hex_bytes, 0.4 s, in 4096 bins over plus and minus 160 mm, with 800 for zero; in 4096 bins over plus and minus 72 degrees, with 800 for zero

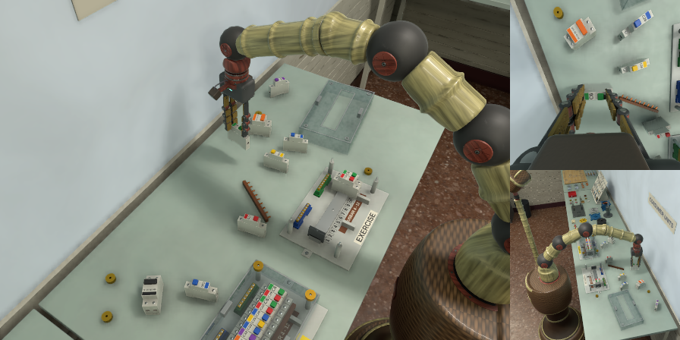R -48 834 932, -1 100 1, 74 1 -67, 43. Base. Camera 975, 0 74 67, 100 0 0

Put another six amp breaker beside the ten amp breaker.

8C9BDC6148047FE7B8C05800800800
